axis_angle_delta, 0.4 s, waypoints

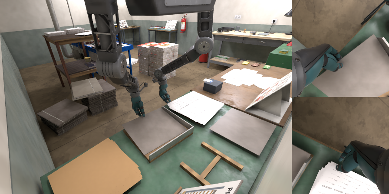R 189 -226 858, -82 4 -57, 56 -12 -82, 7, tips 15 31 124, 15 62 126, 6 43 74, -10 41 66. L 174 23 866, -82 15 -55, -54 10 84, 0, tips 15 -50 121, 23 -64 125, 6 -62 126, -10 -43 56. Base. Camera -438 484 1465, 67 -53 -51, -64 -77 -4

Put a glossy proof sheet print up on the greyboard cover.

right position: -0.8 0.1 0.0; gripper: 0.0; thumb: 0.0 0.9 0.0; index: 0.1 -1.1 0.0; middle: 0.0 0.0 0.0; ring: 0.0 0.0 0.0
left position: -1.0 0.1 -1.0; rotation: -0.17 -0.99 0.00 7.1; gripper: 0.6; thumb: 0.0 0.5 0.0; index: 0.0 -0.5 0.0; middle: 0.0 -0.5 0.0; ring: 0.0 0.0 0.0
base: 0.0 0.0 0.0
